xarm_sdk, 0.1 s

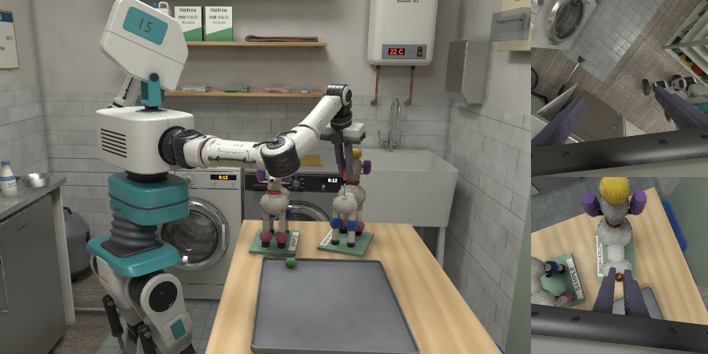R 461 -486 265, 32 8 -94, 23 -97 0, 15. L 350 476 437, 0 0 -100, 0 -100 0, 128. Base. Camera -689 -1346 621, 66 71 -25, 73 -68 1
right.set_servo_cartesian([461.3, -485.7, 264.7, -179.9, -19.2, 13.4])
right.set_gripper_position(97)
left.set_servo_cartesian([349.9, 476.4, 437.2, -180.0, 0.0, 0.0])
left.set_gripper_position(850)
base.move(0.0, 0.0, 0.0)

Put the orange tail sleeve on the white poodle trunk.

right.set_servo_cartesian([460.3, -485.2, 252.7, -180.3, -19.6, 13.0])
right.set_gripper_position(53)
left.set_servo_cartesian([350.0, 476.4, 437.2, -180.0, 0.0, 0.0])
base.move(-0.2, 0.0, 0.0)
